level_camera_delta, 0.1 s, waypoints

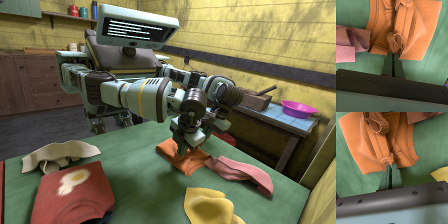R 91 356 470, 0 97 25, 64 19 -75, 4. L 184 355 558, -25 97 4, -63 -20 75, 2. Base. Camera 1203, 5 41 91, 99 -12 0

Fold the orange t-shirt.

R505529495502500500502 L504527495500500502501 B500500500
